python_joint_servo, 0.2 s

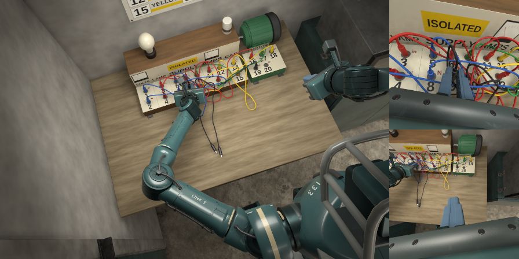R joints 149 25 -105 109 -67 76 63, 401 -41 1259, 53 8 -84, 26 -96 8, 0. L joints 95 47 -118 87 -133 27 64, 657 258 940, 75 -16 -64, -20 -98 1, 11. Torso joints 410. Base. Camera 80 329 2051, 34 -3 -94, -30 -95 -8
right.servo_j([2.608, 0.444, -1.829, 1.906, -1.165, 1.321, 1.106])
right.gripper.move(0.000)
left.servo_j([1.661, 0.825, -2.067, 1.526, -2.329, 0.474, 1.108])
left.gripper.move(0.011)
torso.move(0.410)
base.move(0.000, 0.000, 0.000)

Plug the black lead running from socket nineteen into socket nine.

right.servo_j([2.609, 0.444, -1.829, 1.906, -1.164, 1.322, 1.106])
left.servo_j([1.673, 0.833, -2.069, 1.540, -2.317, 0.484, 1.099])
left.gripper.move(0.000)
